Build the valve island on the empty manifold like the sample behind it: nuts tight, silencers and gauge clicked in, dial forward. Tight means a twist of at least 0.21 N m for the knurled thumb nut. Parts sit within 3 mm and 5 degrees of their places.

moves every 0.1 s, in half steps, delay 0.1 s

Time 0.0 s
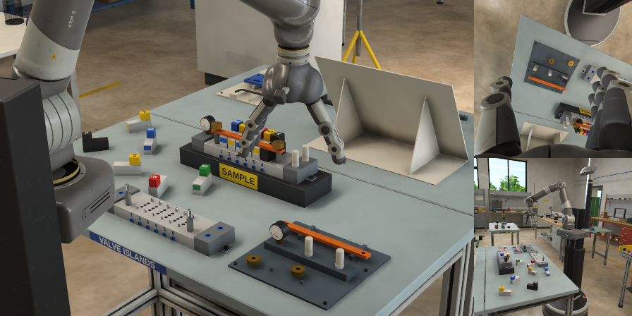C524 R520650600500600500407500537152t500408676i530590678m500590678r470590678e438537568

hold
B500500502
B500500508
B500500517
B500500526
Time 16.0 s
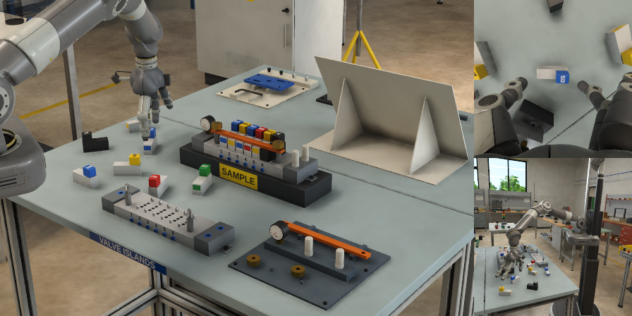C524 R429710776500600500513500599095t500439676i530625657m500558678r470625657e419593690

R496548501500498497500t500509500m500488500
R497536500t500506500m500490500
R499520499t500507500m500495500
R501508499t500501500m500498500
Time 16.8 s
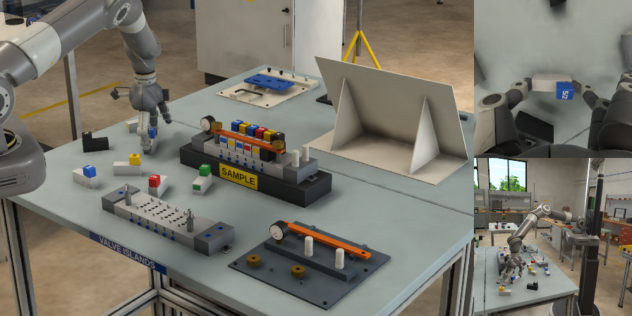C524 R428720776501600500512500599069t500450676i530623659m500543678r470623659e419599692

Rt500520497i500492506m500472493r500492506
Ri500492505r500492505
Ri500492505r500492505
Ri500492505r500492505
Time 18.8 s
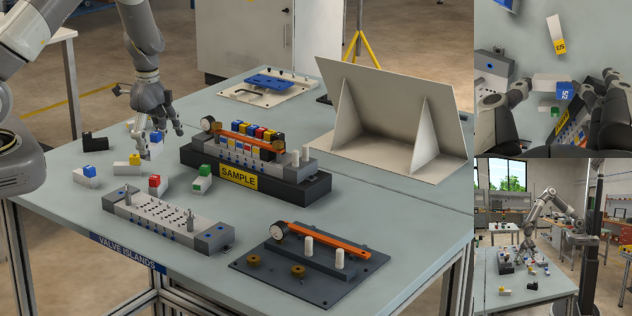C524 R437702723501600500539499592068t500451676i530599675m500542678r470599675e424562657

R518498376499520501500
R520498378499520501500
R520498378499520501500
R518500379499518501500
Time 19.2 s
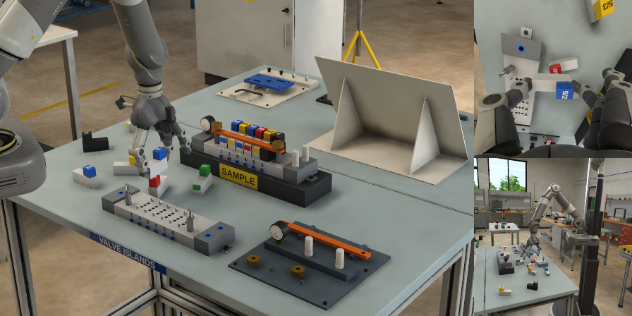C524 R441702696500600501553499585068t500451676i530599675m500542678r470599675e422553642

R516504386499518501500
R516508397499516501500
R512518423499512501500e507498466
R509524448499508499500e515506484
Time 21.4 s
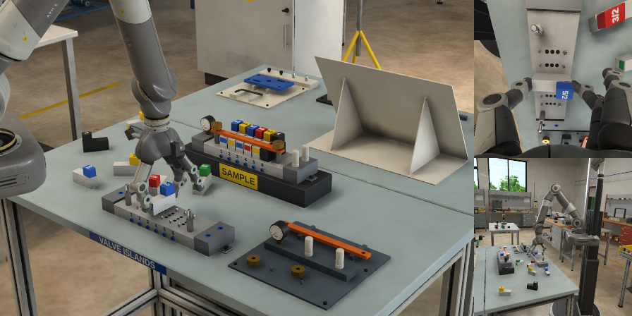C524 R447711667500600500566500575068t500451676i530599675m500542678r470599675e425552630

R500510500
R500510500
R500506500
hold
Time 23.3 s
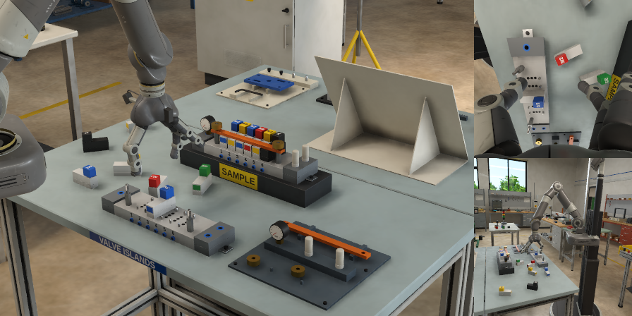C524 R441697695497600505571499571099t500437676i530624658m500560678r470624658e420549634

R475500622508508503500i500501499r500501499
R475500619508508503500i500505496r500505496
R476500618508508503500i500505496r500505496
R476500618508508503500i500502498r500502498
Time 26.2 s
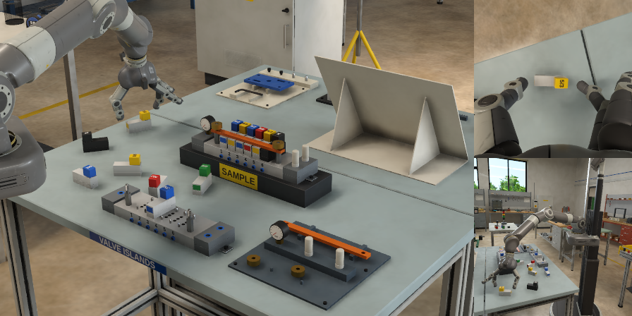C524 R416711813493595532588490547096t500439676i530623659m500558678r470623659e408608701

R500536497t500505500m500495500
R501520499t500508500m500495500
R500508500t500501500
R500502500t500507499i500500499m500487498r500500499
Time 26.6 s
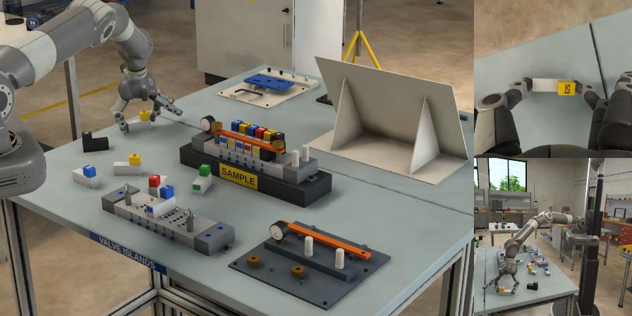C524 R416720813493595532588491547073t500450676i530622659m500545678r470622659e408613703

Rt500513498i500496503m500476495r500496503
Rt500517498i500493506m500472494r500493506
Ri500493505r500493505
Rt500519497i500495504m500472494r500495504
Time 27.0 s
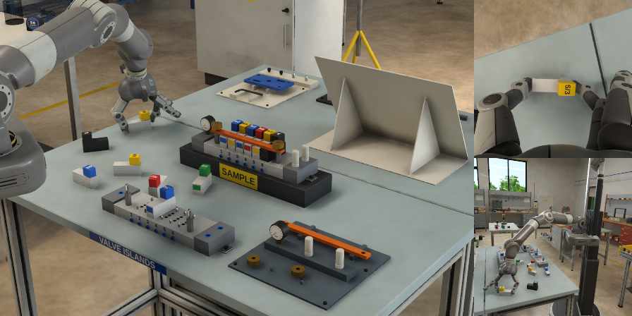C524 R416720813493595532588491547069t500451676i530615665m500543677r470615665e408613703

Ri500496503r500496503
Ri500494504r500494504
Ri500497502r500497502
hold
R500498500i500499501r500499501
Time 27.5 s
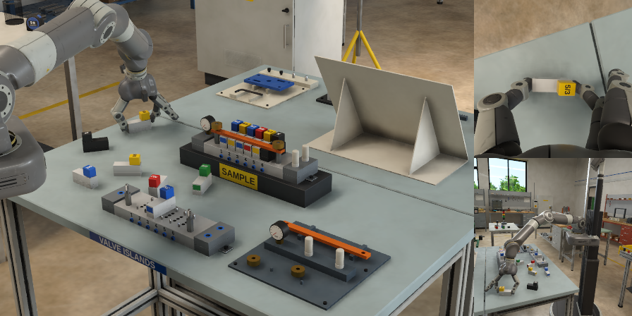C524 R416720813493595532588491547068t500451676i530607671m500543677r470607671e408613703

R500488500
R500476500
R501454499i500501499r500501499
R502434496
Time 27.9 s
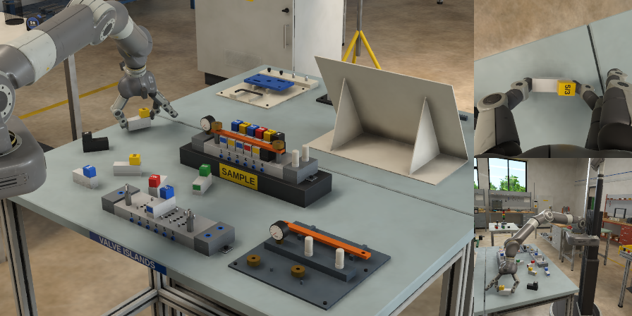C524 R416717813494595532588490547068t500451676i530607671m500543677r470607671e408611702

R502414484500498500500
R505404468i500497502r500497502
R512418437500494500500e533406444
R516444406499492501500
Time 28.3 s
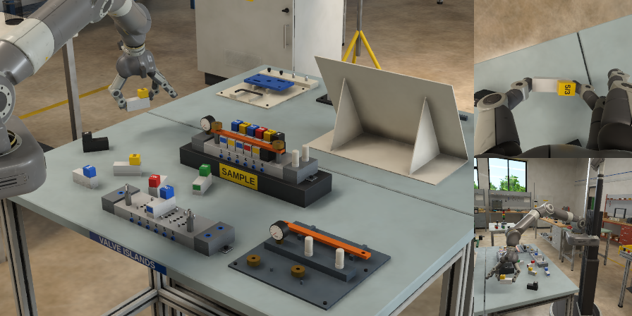C524 R417698808494594532587490548068t500451676i530607671m500543677r470607671e409597697

R519472389499492501500
R519490383499490501500i500501499r500501499
R518500382499490501500
R520500380499490501500i500500499r500500499
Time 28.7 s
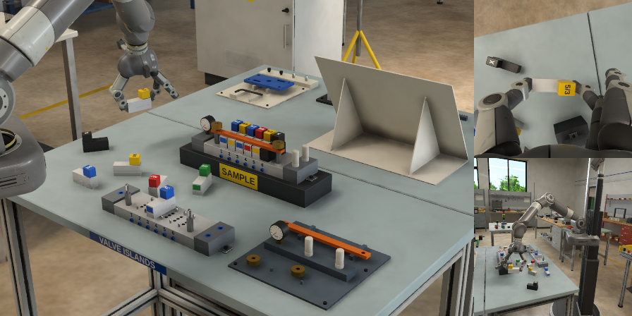C524 R421693784492594532584489553068t500451676i530604672m500543677r470604672e418577681

R520500380499490501500i500498501r500498501
R520500380499490501500i500496502r500496502e532462418
R520500380499490501500i500494503r500494503e531468416
R521500382499490501500e525470416
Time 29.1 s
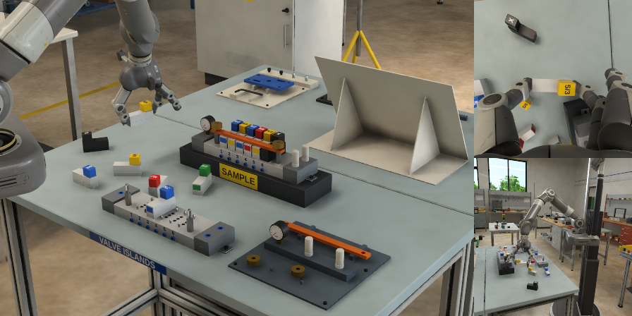C524 R425693761490594532580489558068t500451676i530603673m500543677r470603673e424566663

R521500382497492503500e520474416
R519500383497492503500i500497501r500497501e518478414
R519500383499490501500
R521500382499490501500i500497501r500497501
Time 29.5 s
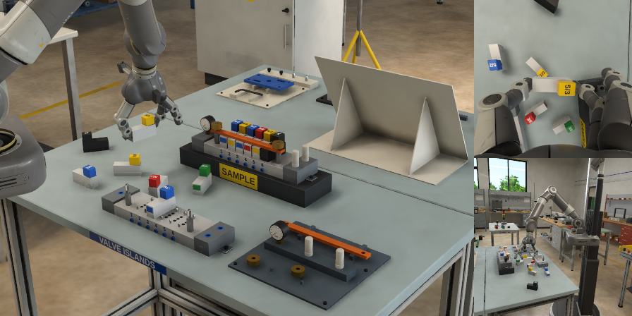C524 R430693732487594530576490564068t500451676i530597675m500543677r470597675e429559644

R520500380499490501500
R521500382499490501500
R519500383499490501500
R519502383499492501500
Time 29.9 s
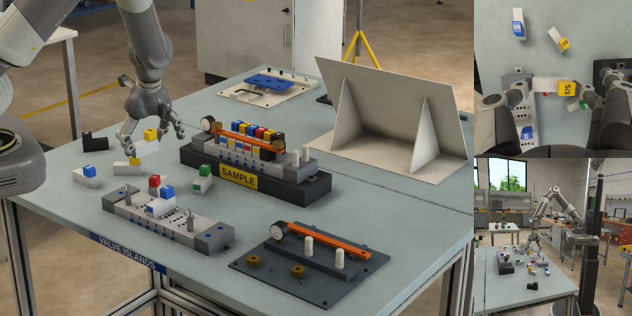C524 R434693706485594529571490570068t500451676i530595676m500543677r470595676e429555624

R521504385499492501500e493500405
R521510387499490501500e494508409
R519530400499492501500e504516431
R514550421499494501500e517526457
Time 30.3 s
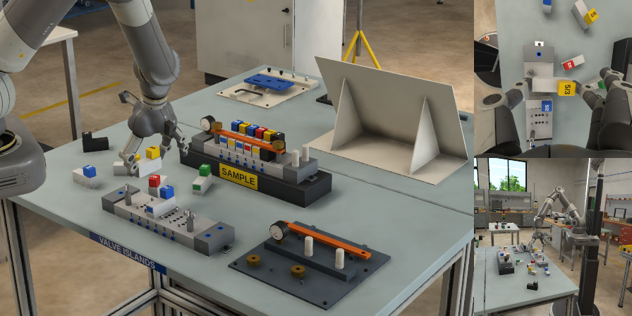C524 R438694684483594528567490574068t500451676i530595676m500543677r470595676e428555603

R509556454e527528485
R503550480e528524507
R500534494499500499500e521516513
R500520500
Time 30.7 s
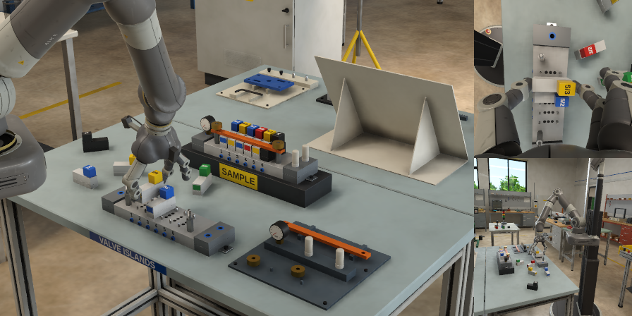C524 R440706672481594528565491576068t500451676i530595676m500543677r470595676e433561597

R500508500
R500502500
hold
hold
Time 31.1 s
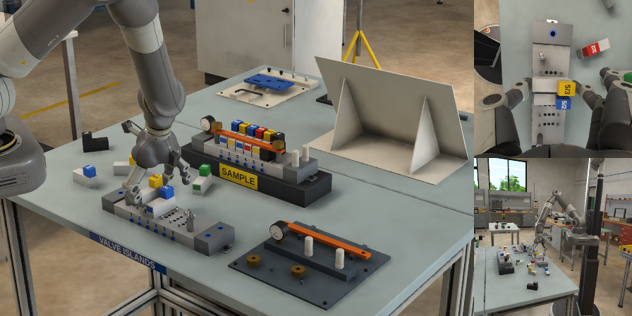C524 R440708672482595527565490576068t500451676i530595676m500543677r470595676e435562599

hold
R501500499
R506502497
R509504495
R509506495
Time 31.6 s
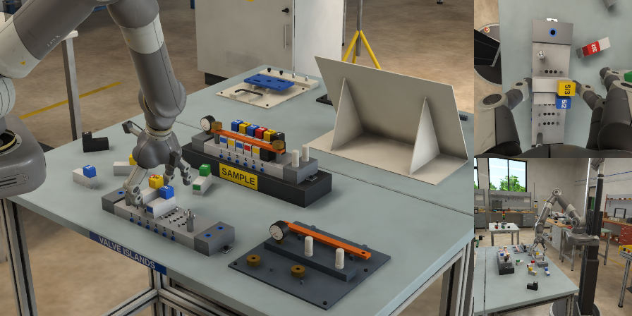C524 R440708672482595527564490576068t500451676i530595676m500543677r470595676e435563599

R504508496
R501510499
R500510500
R499510501
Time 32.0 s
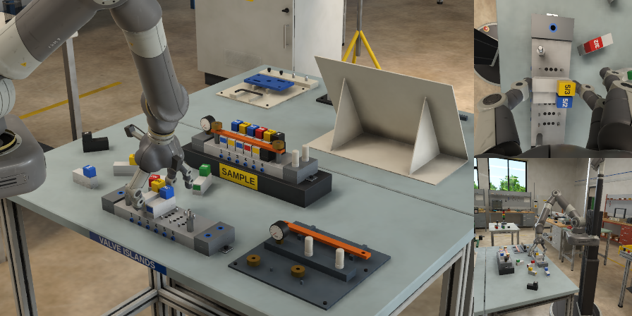C524 R442711671482595527565490576068t500451676i530595676m500543677r470595676e436564598

R500510500
R500510500
R500508500
hold
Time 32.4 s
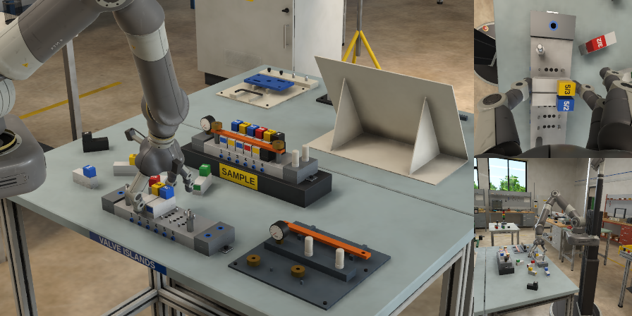C524 R442713671482595527565491576068t500451676i530595676m500543677r470595676e438566599

hold
R500504500t500513498m500480496
Rt500504500m500494500
R500502500t500499500m500501500
R500496500t500498500m500502500
R500486500t500497500m500503500
R499474501t500496500i500502499m500504500r500502499
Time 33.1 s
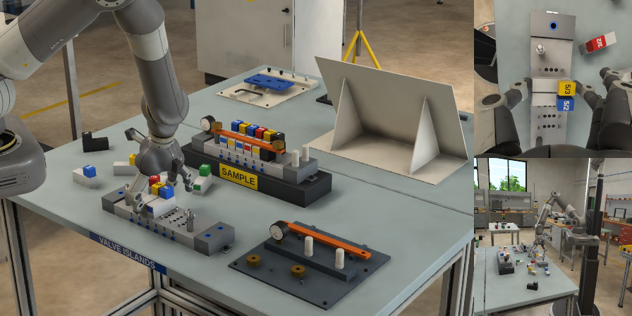C524 R442712671482595527565491576073t500449676i530595676m500545678r470595676e438565600

R491460508499508499500t500486500i500515492m500514500r500515492
R480452519496518498500t500485500i500517491m500514500r500517491
R463464534494530497500t500491500i500516490r500516490
R452480545492540497500i500515489r500515489
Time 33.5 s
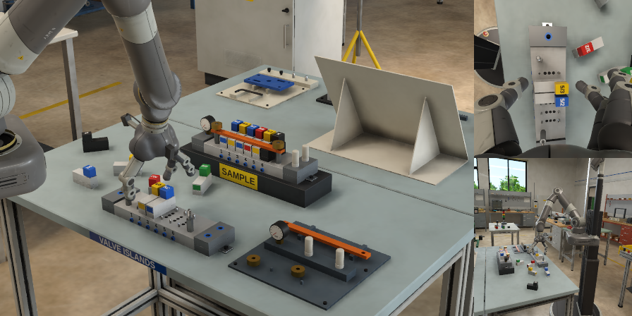C524 R439704674486595527571491569097t500438676i530609669m500558678r470609669e431558601

R453490547492540497500t500501500i500513490r500513490e453456593
R459496541493534498500e461470578
R465500533494532500500i500505496r500505496e464478572
R468500530494530500500e462482574
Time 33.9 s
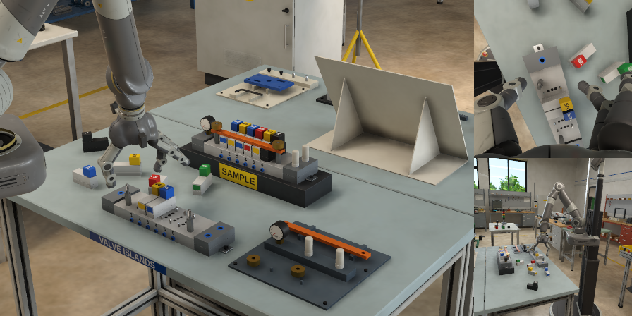C524 R430702683494597524587493549100t500437676i530622659m500560678r470622659e421548620

R465502533494530500500e458484572
R465502536494530500500i500501499r500501499e455486572
R465500536494530500500e454490568
R465500536493530498500e454492562
